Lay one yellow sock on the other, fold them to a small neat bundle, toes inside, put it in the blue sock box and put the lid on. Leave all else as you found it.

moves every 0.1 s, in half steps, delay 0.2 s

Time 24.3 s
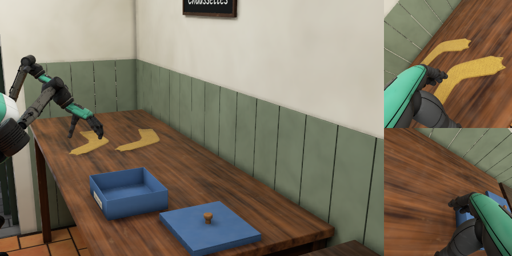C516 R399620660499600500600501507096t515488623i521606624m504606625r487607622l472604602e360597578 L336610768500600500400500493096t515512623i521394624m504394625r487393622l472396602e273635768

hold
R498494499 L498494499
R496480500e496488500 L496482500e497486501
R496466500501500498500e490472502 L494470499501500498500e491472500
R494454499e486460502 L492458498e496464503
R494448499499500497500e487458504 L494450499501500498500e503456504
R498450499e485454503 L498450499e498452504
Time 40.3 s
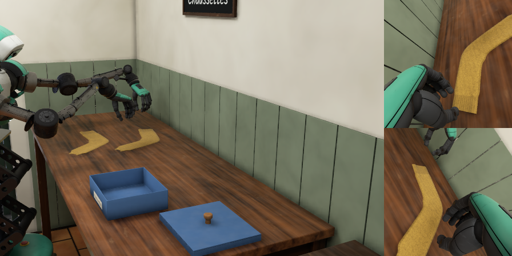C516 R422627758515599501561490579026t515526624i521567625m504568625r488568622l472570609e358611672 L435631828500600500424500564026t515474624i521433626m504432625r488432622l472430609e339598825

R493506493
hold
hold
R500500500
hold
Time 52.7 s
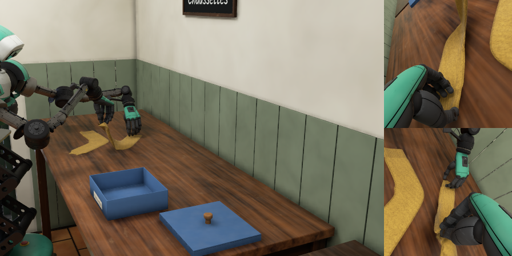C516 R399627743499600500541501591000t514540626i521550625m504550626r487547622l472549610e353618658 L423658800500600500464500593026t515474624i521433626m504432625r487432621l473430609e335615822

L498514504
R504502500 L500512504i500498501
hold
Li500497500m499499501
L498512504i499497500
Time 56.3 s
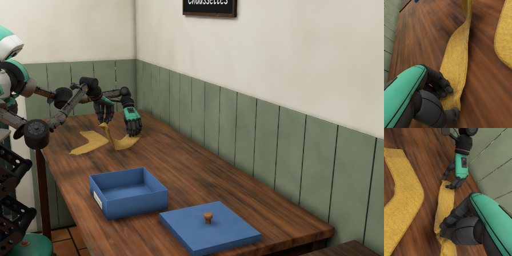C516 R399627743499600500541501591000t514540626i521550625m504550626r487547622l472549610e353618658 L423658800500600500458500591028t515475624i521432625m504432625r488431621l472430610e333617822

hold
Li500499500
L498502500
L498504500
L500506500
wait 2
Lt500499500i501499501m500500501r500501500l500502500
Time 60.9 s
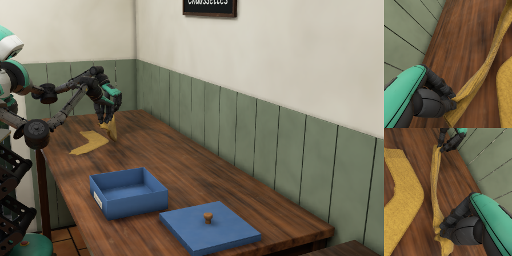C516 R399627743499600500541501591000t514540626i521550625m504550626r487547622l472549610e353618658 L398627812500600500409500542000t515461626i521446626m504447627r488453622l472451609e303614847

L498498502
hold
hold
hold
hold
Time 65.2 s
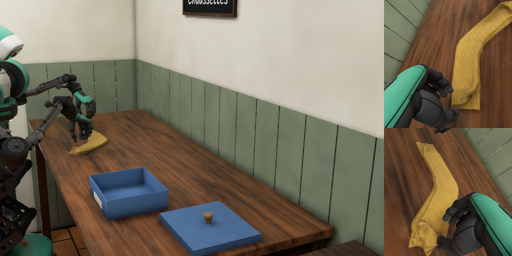C516 R373645736500600501541499591029t515525625i521568626m504568626r487569622l472571609e337631642 L359639821500600500414500551028t515475624i521432625m504432625r488431621l472429609e263619846

L478476550500522502500
L486486533502514502500
L494494515
L498498504500502500500
L500498500
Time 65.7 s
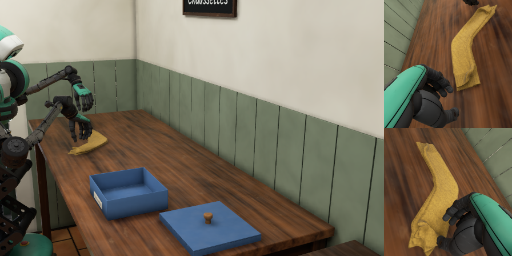C516 R372646736500600500541500591029t515525625i521568626m504568626r487569622l472571609e337631642 L354633834500600500426500567028t515475624i521432625m504432625r488431621l472429609e263619846

hold
R500502500t500499500i500502500m500502500r500502500l500502500
R498514500498500500500t500493500i500508500m500508500r500507500l500507500
R494530501t500491500i500510500m500510500r500509500l500510500
R494542501t500492500l500507500
R496548502
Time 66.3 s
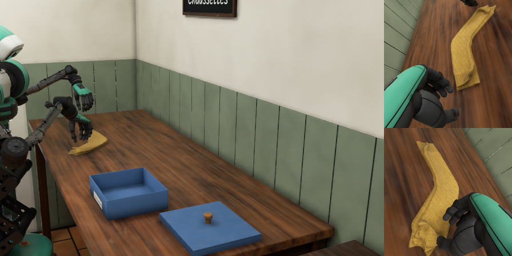C516 R372647736500600500541500591033t515523625i521571626m504571626r487572622l472573609e336632642 L354633835500600500426501567028t515475624i521432625m504432625r488431621l472429609e263618846

R498544500l500501500
R500534500
R500522500500502500500
R500512500
R500510500
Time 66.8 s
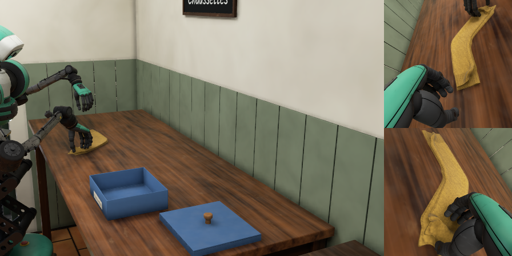C516 R371658737500600500541500591048t515515625i521578626m504579626r487578622l472581609e332635640 L354633835500600500426500567028t515475624i521432625m504432625r488431621l472429609e263618846

hold
hold
Rt500504500i500497500m500498500r500497500l500496500
Rt500506500i500495500m500496500r500495500l500494500
Rm500496500l500494500
Rt500505500i500495500m500496501r500495500l500494500
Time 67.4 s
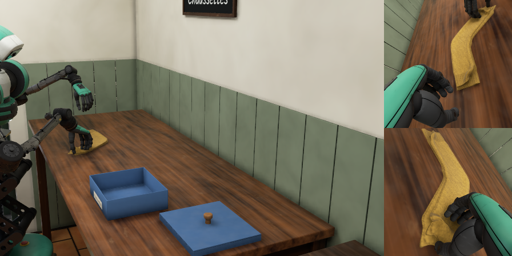C516 R372659737501600500542499591047t515516625i521577625m504577625r487578622l472580609e331635640 L353633835501600500426501567028t515475624i521432625m504432625r488431621l472429609e263618846

Rt500505500i500495500m500496501r500495500l500494500
Rt500505500i500495500m500495500r500495500l500494500
Rt500505500i500495500m500495500r500495500l500495500
Rt500506500i500495500m500495500r500495500l500495500
Rt500506500i500495500m500495500r500495500l500495500
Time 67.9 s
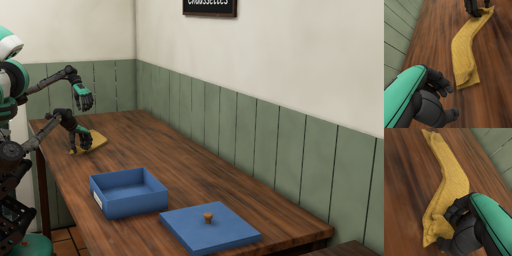C516 R372659737501600501542499591034t515524625i521572625m504572625r487570622l472570609e331635640 L353633835501600500426501567028t515475624i521432625m504432625r488431621l472429609e263618846

Rt500506500i500494500m500495500r500495500l500495500
Rt500506499i500494500m500495500r500495500l500495500
Rt500506499i500494500m500495500r500495500l501495500
Rt500505500i500494500m500495500r500495500l501495500
Rt500504500i500494500m500495500r500495500l500495500
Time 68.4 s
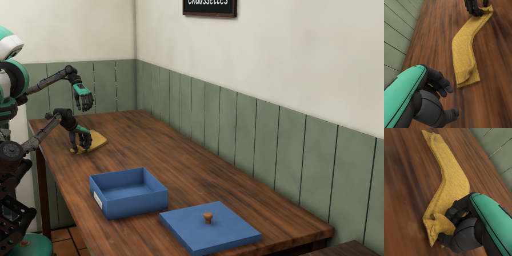C516 R372659737501600501542499591019t515532625i521566626m504565625r487562622l472562609e331635640 L353633835501600500426501567028t515475624i521432625m504432625r488431621l472429609e263618846

Rt500504500i500494500m500495500r500495500l500495500
Rt500505500i500493500m500495500r500494500l500495500
Rt500505500i500493500m500495500r500494500l500495500
Rt500506500i500498499m500495500r500494500l500495500
Rt500508499m500494500r500494500
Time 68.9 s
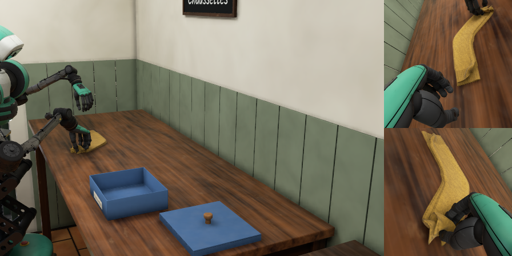C516 R372659737501600501542499591007t515537625i521559626m504559625r487554622l472554609e331635640 L353633835501600500426501567028t515475624i521432625m504432625r488431621l472429609e263618846

Rm500494499
Rt500506498i500496499m500498499r501500499l500501500
Rt500510496i500493498m500497498
Rt500514495i500491498m501496498
Rt501516494i500491497
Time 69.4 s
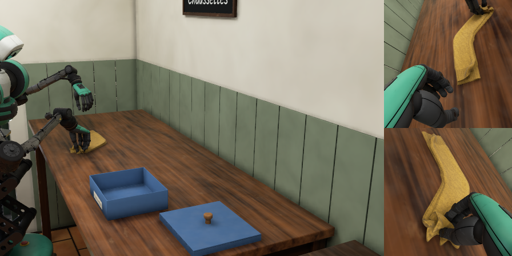C516 R372659737501600500542499591003t516539626i521558626m504556626r487548622l472550609e331635640 L353633835501600500426501567028t515475624i521432625m504432625r488431621l472429609e263618846

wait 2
Rt500515495
R496508498
hold
R500498500500500500500
R499492506
R497484512498498502500
R497464524
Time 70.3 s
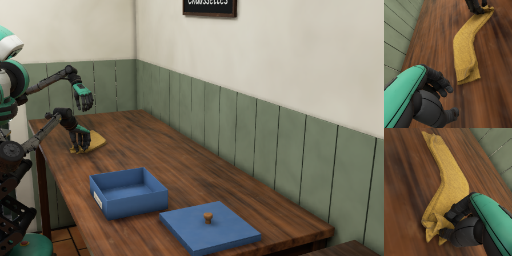C516 R372659737501600500542499591002t516539625i522556626m504556626r488550621l472551609e331635640 L354633835500600500426500567028t515475624i521432625m504432625r488431621l472429609e263618846

R500444536500496500500
R500436550500490500500
R501434559500484502500
R502436567500480500500
R501440575500476500500
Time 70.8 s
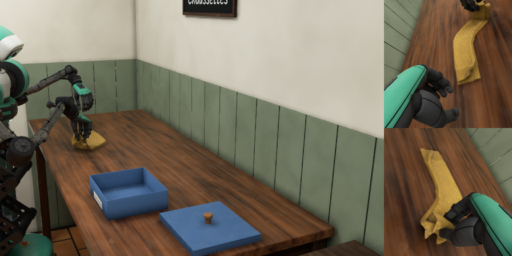C516 R371646747500600499537501593002t516539625i522556626m504556626r488549621l472551609e339633649 L354633835500600500426500567028t515475624i521432625m504432625r488431621l472429609e263618846

R501446581500474500500
R502456585500474500500
R504480587500480500500
R504506591502488500500
R502532589
